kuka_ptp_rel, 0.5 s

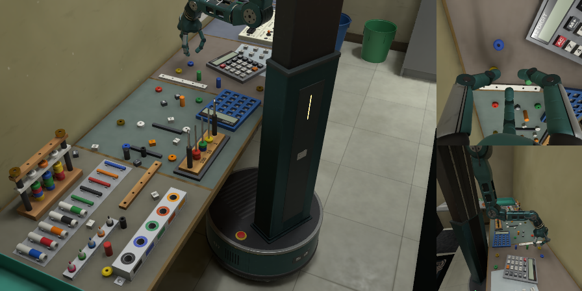R joints -17 0 92 -11 -54 -163, 436 89 105, -1 0 -100, -100 -5 1, 37, tips 0 -27 153, 23 13 152, -23 13 153. Torso joints 829. Base. Camera -1043 999 1008, 63 -45 -63, -58 -82 0

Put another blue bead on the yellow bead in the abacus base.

PTP_REL {A1 4.99, A2 7.18, A3 -15.81, A4 0.92, A5 9.03, A6 -1.73}
